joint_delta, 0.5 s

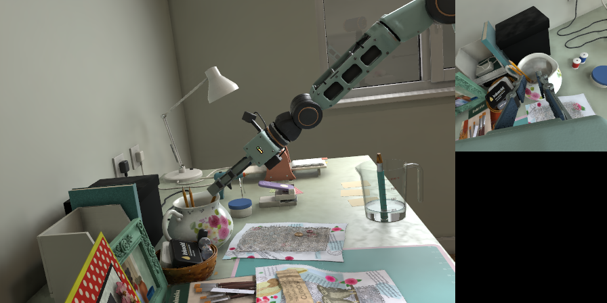R joints 1 35 -4 94 -15 -3 22, 783 -61 163, 81 -7 -58, -14 -99 -7, 28. Torso joints 218. Camera 583 930 450, 16 -97 -20, -98 -14 -13

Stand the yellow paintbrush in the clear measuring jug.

R500501499500500499500472
